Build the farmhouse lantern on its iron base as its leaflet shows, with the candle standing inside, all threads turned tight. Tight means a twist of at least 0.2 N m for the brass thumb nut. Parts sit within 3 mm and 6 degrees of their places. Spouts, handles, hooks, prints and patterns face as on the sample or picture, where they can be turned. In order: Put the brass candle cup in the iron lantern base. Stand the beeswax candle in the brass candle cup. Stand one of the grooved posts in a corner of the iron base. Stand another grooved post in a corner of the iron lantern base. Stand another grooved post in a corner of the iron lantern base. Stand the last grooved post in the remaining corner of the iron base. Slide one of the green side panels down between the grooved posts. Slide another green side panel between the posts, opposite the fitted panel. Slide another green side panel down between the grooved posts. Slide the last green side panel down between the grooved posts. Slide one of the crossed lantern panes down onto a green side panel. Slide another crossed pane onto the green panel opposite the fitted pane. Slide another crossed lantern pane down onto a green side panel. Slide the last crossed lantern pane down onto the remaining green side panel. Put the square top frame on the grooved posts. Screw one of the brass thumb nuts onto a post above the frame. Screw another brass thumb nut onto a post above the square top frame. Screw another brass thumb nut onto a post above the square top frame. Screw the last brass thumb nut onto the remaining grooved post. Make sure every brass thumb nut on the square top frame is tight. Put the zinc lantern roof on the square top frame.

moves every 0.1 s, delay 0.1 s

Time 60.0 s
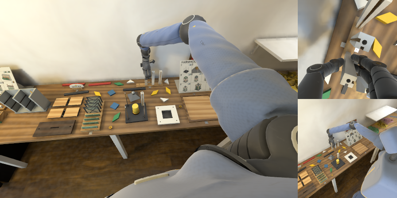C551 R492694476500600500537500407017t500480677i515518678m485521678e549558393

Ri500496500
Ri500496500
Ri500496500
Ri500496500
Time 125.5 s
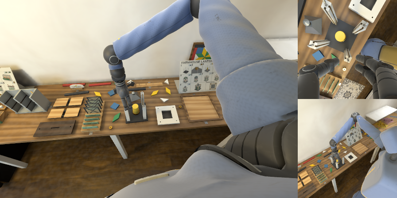C551 R459668374502600495549494413046t500465676i515533678m485534678e551530392

R500499498
hold
hold
R497489498501502500500t500507500i500492500m500492500e499493499
R491481496503504500500t500511500i500489500m500488500e494488498
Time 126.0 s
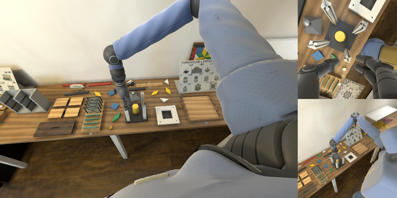C551 R459668374502600495548494413045t500466676i515533678m485534678e551530392

R475483489505505500500t500511500i500489500m500488500e477491498
R459491483506506500500t500510500i500490500m500489500e459497498
R449497481507508501500t500504499i500497499m500496499e447502496
R446504480507508501500t500501500i500498500m500497500e442507494
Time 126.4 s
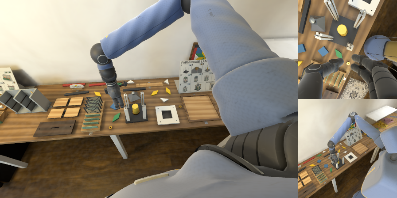C551 R446662370501600502541501409018t500479676i515520678m485519678e540525391

R448511480507508502500t500503499i500498499m500497499e442513492
R450518481507508502500t500510497i500492498m500492497e445517491
R454525482507507502500t500499500i500501500m500499500
R456530482508507503500t500504499i500496499m500496499
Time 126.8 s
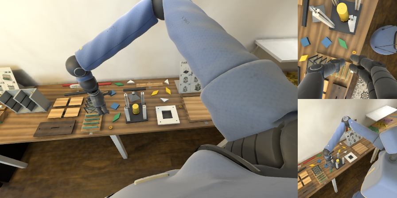C551 R424668362500599512529511405008t500485674i515516676m485514676e515530387

R457533483508507503500t500497503i500501502m500503502
R458534483507507503500t500503500i500498500m500499500
R460533484507507503500t500497501i500501501m500503501e454530480
R464532486506506503500t500498501e458527479
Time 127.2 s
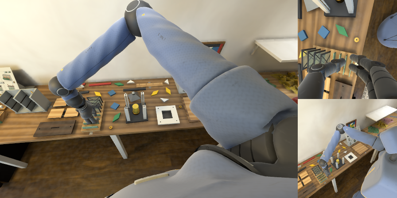C551 R407681356499598521519520404010t500484676i515516677m485515677e491543380

R471530488505505503500
R479528491504504503500
R488524496503502502500
R497520498
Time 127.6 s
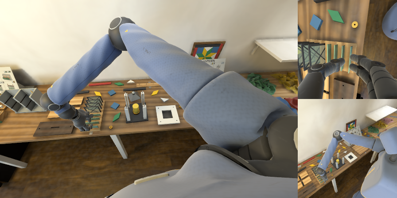C551 R394696351498596528510528404013t500481677i515516678m485517678e476553372

R501511499
hold
hold
hold
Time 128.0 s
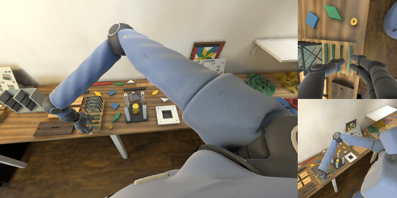C551 R393700350497596529510529405013t500481677i515516678m485517678e474558370

hold
hold
hold
R500499500
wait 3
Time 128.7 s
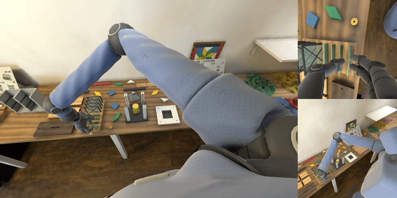C551 R393700351497596529510529405013t500481677i515516678m485517678e474558370

R497508500
R494517502501501500500
R495519501
R498516499
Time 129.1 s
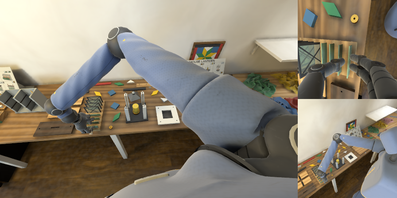C551 R392704352497596529509529405013t500481677i515516678m485517678e473561369

R500509499
hold
hold
hold
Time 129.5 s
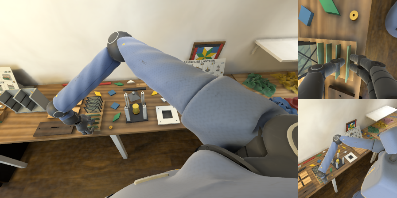C551 R392709352497596529509529405013t500481677i515516678m485517678e472565368

hold
Rt500505500i500496501m500496501
hold
Rt500506500i500495500m500495500
Rt500505500i500494500m500494500
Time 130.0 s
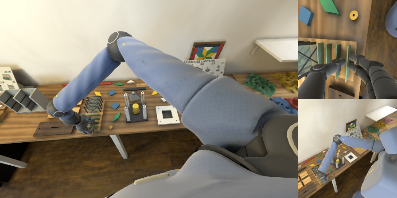C551 R392709352497596529509529405005t500486677i515513679m485514679e472565369

Rt500501500i500497500m500494500
Rt500505498i500496498m500496498
Rt500512494i500491495m500492495
Rt500519490i500487493m500487493
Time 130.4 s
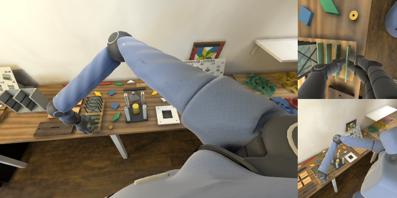C551 R392709352497596529509529405002t500487677i515511679m485511679e472565369

R500493499t500519490i500486493m500486493
R500483499t500518491i500485494e501486502
R501469500499500500500m500486494
R503457501498500500500
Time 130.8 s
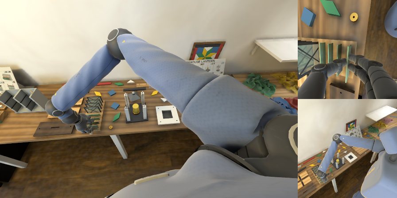C551 R392705351497596529509529405000t500489676i515511678m485511678e473562369

R513452502496499500500m500486494
R528452503495499500500
R540455505494499500500e547468525
R545458506494499500500e552469524
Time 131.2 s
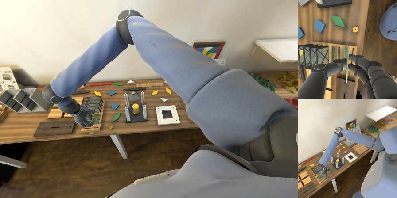C551 R400685353496597523510523403000t500490675i515510678m485511678e483549376

R546460505494499500500e556470522
R546461505494499500500
R547461505493499499500
R549465505493499499500
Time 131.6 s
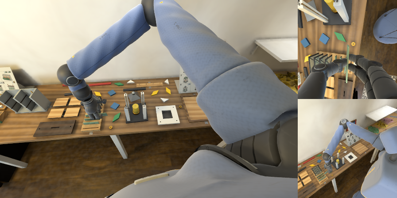C551 R420667355495599515512515402000t500490675i515510678m485511678e507535385

R551471505494499500500e564482511
R555477506494499500500e569487509
R558485506493499499500e572494507
R559493507493499500500e572500503
